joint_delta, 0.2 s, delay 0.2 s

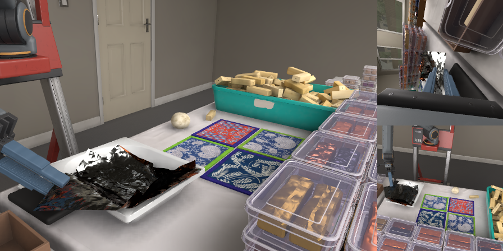R joints 45 43 125 102 57 -76, 583 -216 62, 78 37 -49, -45 -21 -87, 22. Torso joints 591. Camera 1018 -476 352, -50 79 -34, 84 55 4

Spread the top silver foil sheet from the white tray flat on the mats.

R500500500500500500494
